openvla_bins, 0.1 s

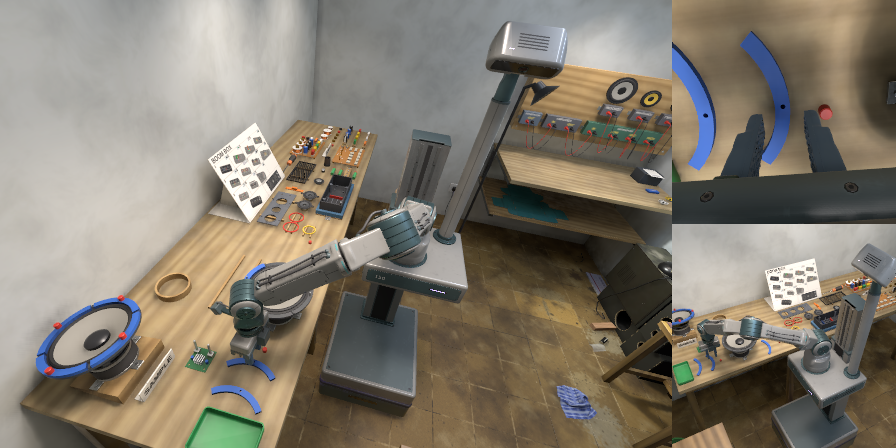R -218 338 824, -10 78 62, 26 -58 77, 32. Base. Camera 848, 10 -78 -62

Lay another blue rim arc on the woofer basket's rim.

127 136 134 128 128 128 75 128 128 128
